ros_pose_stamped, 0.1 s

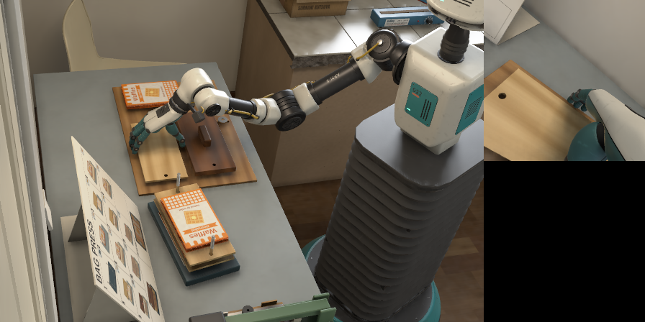R 630 -445 32, -2 1 -100, 91 -42 -2, 96, tips 15 -21 118, 21 115 119, 4 115 120, -13 115 116, -29 113 96. Base. Camera 1468 654 1251, -55 -51 -67, -75 65 12
pose: {position: {x: 0.6300, y: -0.4453, z: 0.0321}, orientation: {x: -0.843, y: -0.537, z: 0.005, w: 0.007}}
gripper: {position: 0.0960}
thumb: {thumb_x: 0.0149, thumb_y: -0.0213, thumb_z: 0.1180}
index: {index_x: 0.0209, index_y: 0.1148, index_z: 0.1190}
middle: {middle_x: 0.0037, middle_y: 0.1148, middle_z: 0.1204}
ring: {ring_x: -0.0128, ring_y: 0.1154, ring_z: 0.1161}
little: {little_x: -0.0286, little_y: 0.1126, little_z: 0.0964}
base: {forward: 0.0000, left: 0.0000, turn_left: 0.000}

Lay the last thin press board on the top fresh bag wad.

pose: {position: {x: 0.6298, y: -0.4458, z: 0.0230}, orientation: {x: -0.843, y: -0.538, z: 0.005, w: 0.007}}
gripper: {position: 0.0956}
thumb: {thumb_x: 0.0148, thumb_y: -0.0215, thumb_z: 0.1178}
middle: {middle_x: 0.0037, middle_y: 0.1150, middle_z: 0.1204}
ring: {ring_x: -0.0128, ring_y: 0.1156, ring_z: 0.1165}
little: {little_x: -0.0281, little_y: 0.1130, little_z: 0.0961}
base: {forward: 0.0001, left: 0.0002, turn_left: 0.000}
